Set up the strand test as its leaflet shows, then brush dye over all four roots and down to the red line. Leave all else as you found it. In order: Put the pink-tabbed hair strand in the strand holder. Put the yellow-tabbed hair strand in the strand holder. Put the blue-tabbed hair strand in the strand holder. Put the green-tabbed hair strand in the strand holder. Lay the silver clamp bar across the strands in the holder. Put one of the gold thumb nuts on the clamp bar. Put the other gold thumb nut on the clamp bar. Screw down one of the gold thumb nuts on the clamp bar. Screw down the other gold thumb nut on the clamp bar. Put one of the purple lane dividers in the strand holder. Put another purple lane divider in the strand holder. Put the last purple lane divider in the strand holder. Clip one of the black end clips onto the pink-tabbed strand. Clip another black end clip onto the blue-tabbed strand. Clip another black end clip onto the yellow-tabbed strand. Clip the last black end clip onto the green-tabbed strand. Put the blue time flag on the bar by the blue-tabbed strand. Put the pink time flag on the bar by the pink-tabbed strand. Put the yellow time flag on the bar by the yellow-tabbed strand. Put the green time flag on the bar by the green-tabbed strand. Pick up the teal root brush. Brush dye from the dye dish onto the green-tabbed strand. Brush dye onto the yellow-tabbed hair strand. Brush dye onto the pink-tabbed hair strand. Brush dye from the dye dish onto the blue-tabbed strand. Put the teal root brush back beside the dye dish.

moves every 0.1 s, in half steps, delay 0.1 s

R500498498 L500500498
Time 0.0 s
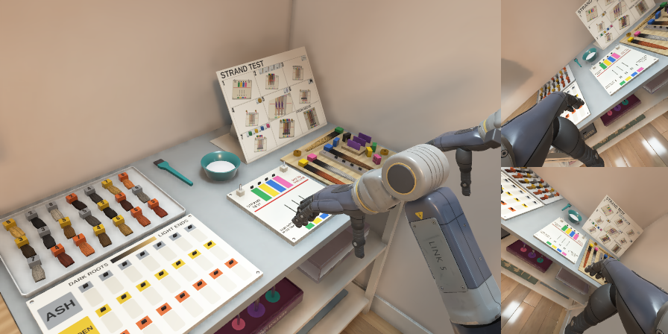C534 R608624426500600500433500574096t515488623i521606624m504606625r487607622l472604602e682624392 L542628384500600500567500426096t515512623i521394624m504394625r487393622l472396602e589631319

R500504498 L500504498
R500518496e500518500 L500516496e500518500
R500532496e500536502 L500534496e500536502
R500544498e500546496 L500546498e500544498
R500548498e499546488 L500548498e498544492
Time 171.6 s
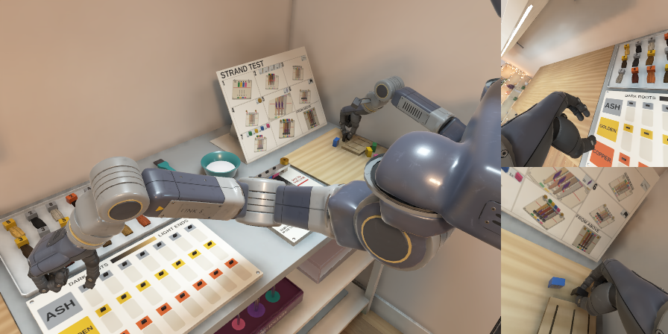C534 R590665550500600500447500585003t515534625i516560626m506544574r490540566l478539560e655631471 L431633358501600500600499498036t516479624i524428626m506428625r490460566l478461560e509619395

R500496498t502518493i503483493
R500482496m500500497r500500497
R497464488m500500497r500500497l501500497
R491450470m500500497
R482446449502498500500m500500497r500500497e510492502
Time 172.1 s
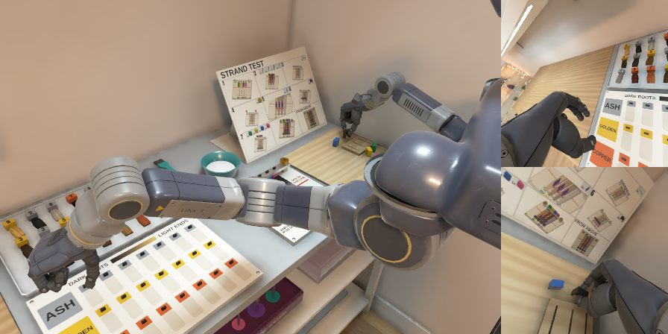C534 R588659547500600500447500585001t515535624i516559625m507544570r490540561l479539555e655630472 L431633358501600500600499498036t516479624i524428626m506428625r490460566l478461560e509619395

R470462423500494500500m500500497r500500497l500500498e510504492
R463486402500494498500e503520480
R459498392500494500500m500500497r500501497l500501498e497530474
R459500392500492500500e493530474
R459500392498492500500m500500497r499501498l500501499e489526478
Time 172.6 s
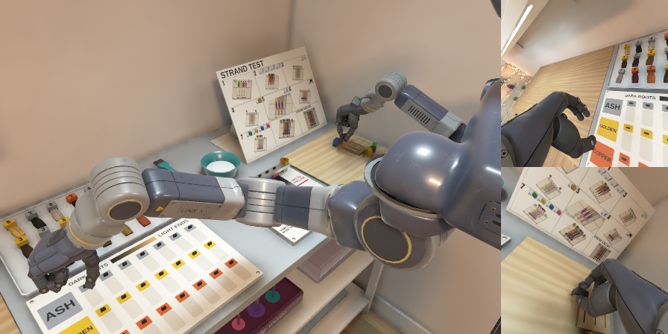C534 R578654521500600501442499581001t515535624i516559625m507544566r491541557l479540552e657636466 L431634358501600500600499498036t516479624i524428626m506428625r490460566l478461560e509619395

R457500390498492500500e483522483
R457500390498492500500e479522487
R457498390500494500500m500501499r500501499l500501499e474520491
R459500390500494500500e470516493
R459500390498492500500
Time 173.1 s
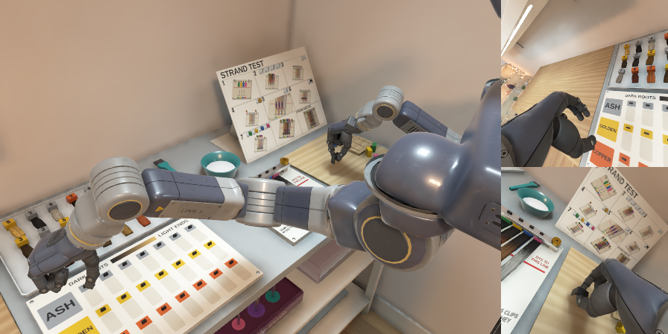C534 R566654491500600501437499578001t515535624i516559625m507545563r490542556l478541551e651642462 L431633358501600500600499498036t516479624i524428626m506428625r490460566l478461560e509619395

R459500392498492500500
R459504394500492498500
R461518402500494498500e454514498
R468532413498494500500e467516487
R479532437e481514485
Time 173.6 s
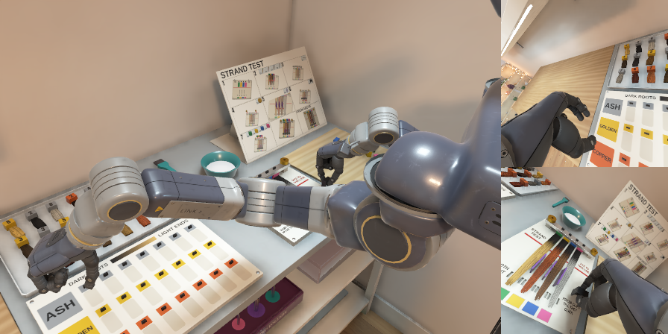C534 R555658463500600500432500573001t515535624i516559625m507545563r490542556l478541551e639646460 L431634358501600500600499498036t516479624i524428626m506428625r490460566l478461560e509619395

R488526462500498500500
R495514482
hold
hold
hold
hold
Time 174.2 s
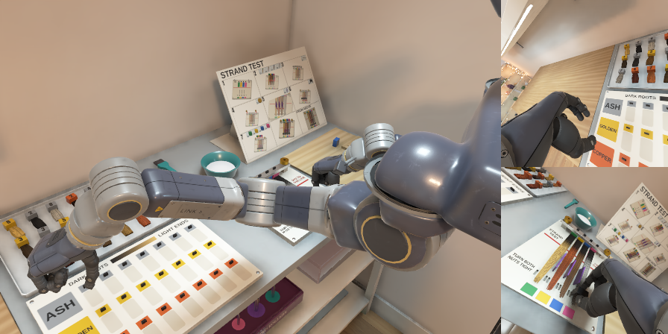C534 R553662458500600500431500573001t515535624i516559625m507545563r490542556l478541551e638648458 L431634358501600500600499498036t516479624i524428626m506428625r490460566l478461560e509619395

hold
R502500502
hold
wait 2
R504500498502502502500
R506502496506504502500
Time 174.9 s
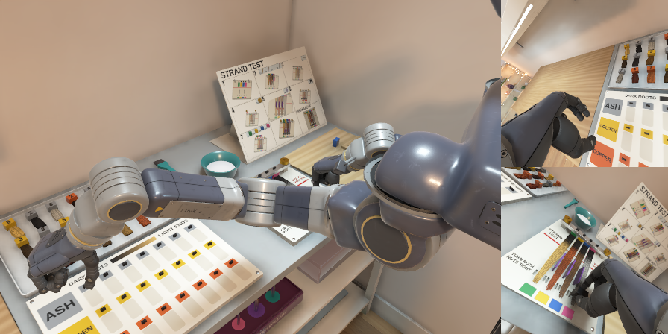C534 R554662458500600501432499573001t515535624i516559625m507545563r490542556l478541551e639648458 L431634358501600500600499498036t516479624i524428626m506428625r490460566l478461560e509619395

R506506496504504502500
R504512498
R502514500
R502512500
hold
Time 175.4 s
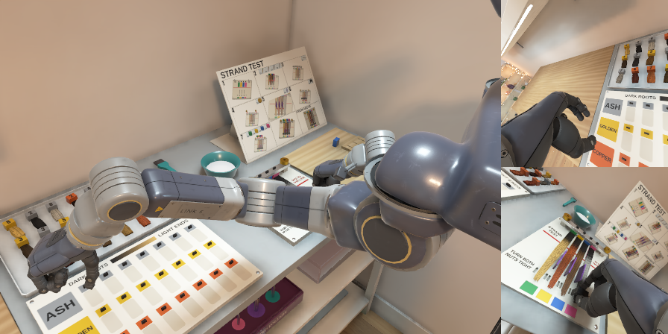C534 R554665458499600503433497574001t515536624i516559625m507545563r490542556l478541551e641648456 L431634358501600500600499498036t516479624i524428626m506428625r490460566l478461560e509619395

hold
R502498500
R502490500
R502486500
R502484498
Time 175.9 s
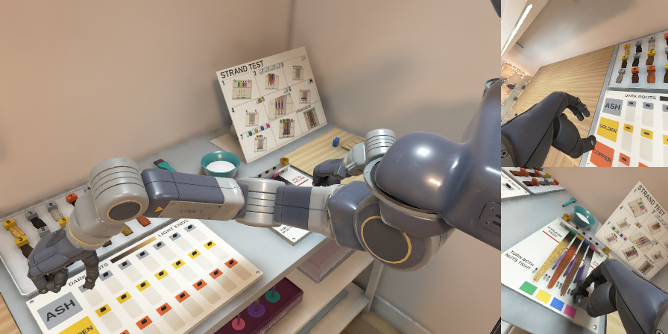C534 R554663458499600502433498574001t515536624i516559625m507545563r490542556l478541551e640649457 L431634358501600500600499498036t516479624i524428626m506428625r490460566l478461560e509619395

R502488498
hold
hold
hold
R502502498504500500500
R500504496506500502500
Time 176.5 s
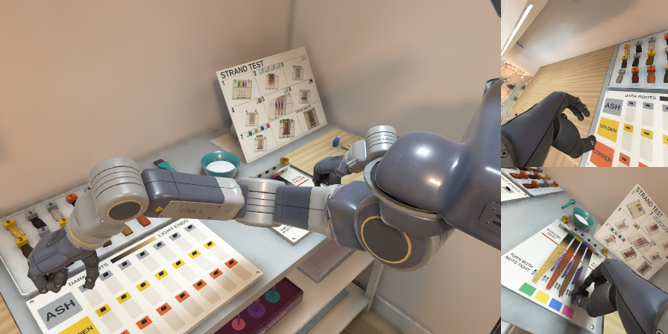C534 R554662458499600503433497574001t515536624i516559625m507545563r490542556l478541551e639648457 L431634358501600500600499498036t516479624i524428626m506428625r490460566l478461560e509619395

R500506498
R502508500
R502508500
R502510498
R502510498
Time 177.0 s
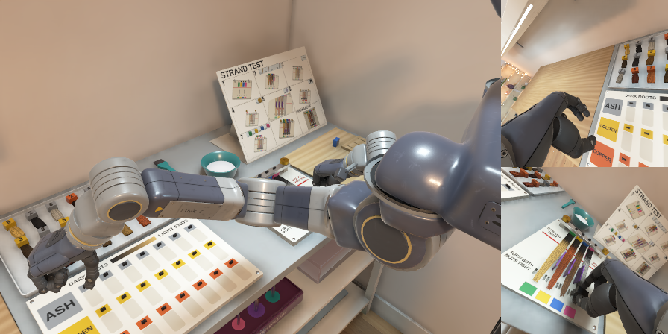C534 R554664458499600505433495574001t515536624i516559625m507545563r490542556l478541551e640649456 L431634358501600500600499498036t516479624i524428626m506428625r490460566l478461560e509619395

R502508500
Rt503515495i503483494r500501500
hold
R502500498
hold
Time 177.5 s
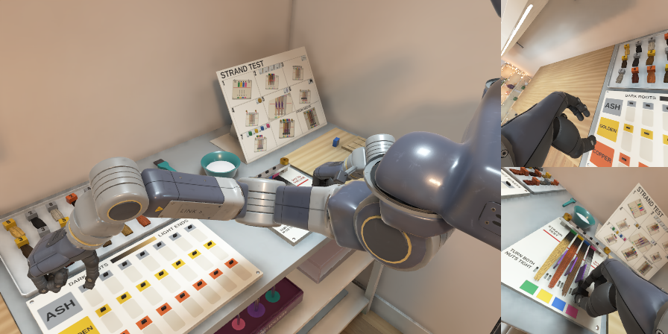C534 R554665458499600505433495574001t516536624i516559625m507545563r490543556l478541551e641649456 L431634358501600500600499498036t516479624i524428626m506428625r490460566l478461560e509619395

Rt501512496i502487495
R502502500t500504499i500496499
R502506500t500499500i500501500
Rt500498500i500502500
Rt500497500i500503500
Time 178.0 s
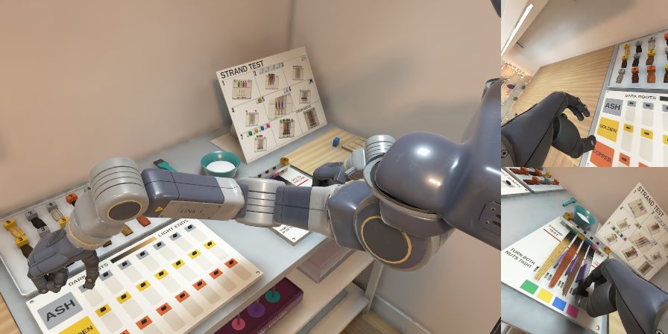C534 R554666458499600505433495574004t516534624i516560626m507545563r490543556l478541551e642649456 L431634358501600500600499498036t516479624i524428626m506428625r490460566l478461560e509619395

R502492498t501496500i500504500
R502484498t500495500i499505500m500498503r500499502l500500503
R504480496m500499503r500498506l500499503
R508482494498500502500m500499507r500499504l501498506
R515488487498500508500m500500504r500499503l500499504
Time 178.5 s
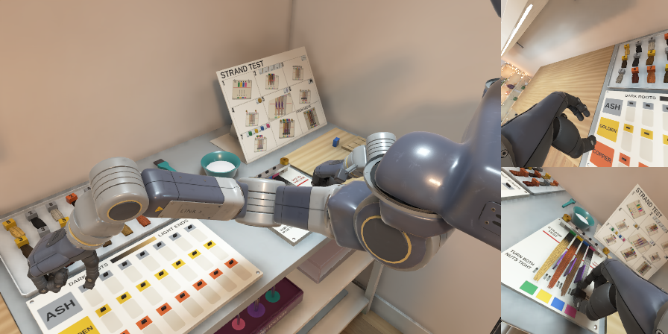C534 R554663457498600505433495574011t516528624i515566625m507544566r490541560l478541554e640649456 L431634358501600500600499498036t516479624i524428626m506428625r490460566l478461560e509619395

R521498483496500510500r500500502l500500503
R515510487i500499500m499500502l500500502
R506520496500500502500r500500502
R502524498m500500502r500500502
R504528498m500500502r500500502l500500501
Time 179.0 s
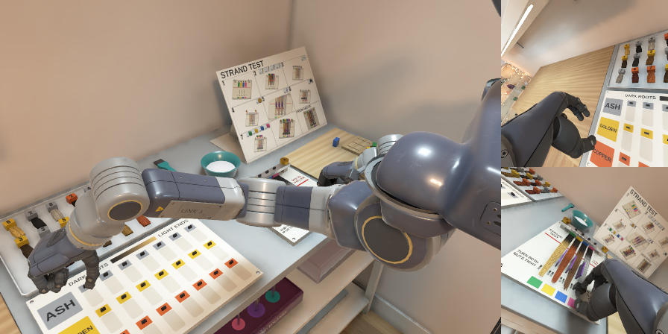C534 R557663455491600504433491574012t516528624i515567625m506543571r490541563l478540558e648648454 L431633358500600500600500498036t516479624i524428626m506428625r490460566l478461560e509619395

R504528498m500500502r500500502
R504528498496498494500m500500502
Rm500500502r500499501
Ri500498500l501499501
R502524498
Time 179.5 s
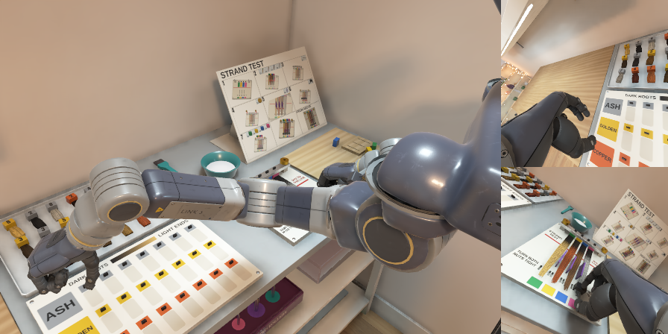C534 R557664455489599505433489574012t516528624i515567625m506543573r490540566l478540559e649647455 L431634358501600500600499498036t516479624i524428626m506428625r490460566l478461560e509619395

R502512498i501498501
R502500498
R498494502
R494492506498500494500i500498500
R489494513500500492500i499500500
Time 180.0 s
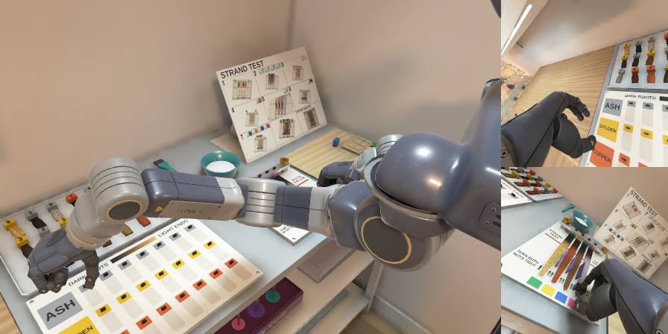C534 R556663455493600503433493574011t516528624i516565626m506543574r490540566l479539560e645649454 L431634358501600500600499498036t516479624i524428626m506428625r490460566l478461560e509619396

R485500515500500492500
R490512510
R498520504500500498500i500501499
R502514500
Ri500501500
